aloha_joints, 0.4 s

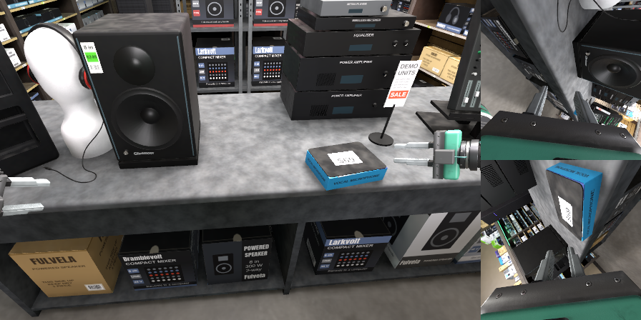R joints 61 79 -67 88 -32 42 36, 654 -468 159, 62 68 -38, -49 -4 -87, 26. L joints 15 48 9 106 -98 75 60, 604 413 133, 61 -55 -58, 43 -38 82, 50. Torso joints 557. Camera 140 -8 561, 79 -7 -61, -9 -100 0
[0.258, 0.844, 0.165, 1.854, -1.717, 1.310, 1.051, 0.46, 1.057, 1.384, -1.161, 1.533, -0.563, 0.731, 0.636, 0.24, 0.557]

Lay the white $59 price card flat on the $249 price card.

done
